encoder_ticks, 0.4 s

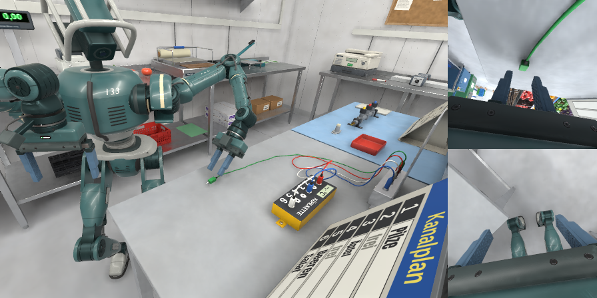R joints 109 13 -87 90 -71 97 -101, 416 8 144, 0 0 -100, 0 -100 0, 110. L joints 52 125 -74 127 148 -43 101, 291 383 42, 44 -55 -71, 78 62 1, 35. Torso joints 293. Base. Camera 889 270 465, -85 19 -49, 19 98 6
3289,2196,1056,3072,1237,3150,895,110,2641,3472,1212,3495,3727,1556,3194,35,293,0,0,2048

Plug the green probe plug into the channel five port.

3289,2196,1057,3073,1237,3150,895,110,2631,3442,1200,3491,3712,1575,3184,32,293,0,0,2048
